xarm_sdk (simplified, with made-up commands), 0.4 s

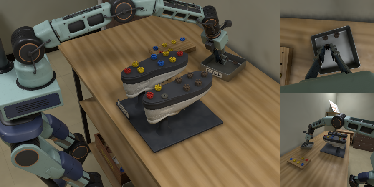R 821 -22 39, 36 19 -91, 46 -89 -1, 22. Base. Camera -14 -1314 1044, 26 74 -62, 93 -37 -6
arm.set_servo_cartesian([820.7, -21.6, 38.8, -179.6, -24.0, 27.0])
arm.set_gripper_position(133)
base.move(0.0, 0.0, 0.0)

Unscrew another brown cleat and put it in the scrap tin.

arm.set_servo_cartesian([820.6, -20.6, 33.8, -179.8, -24.4, 27.1])
arm.set_gripper_position(226)
base.move(-0.1, -0.2, 0.0)
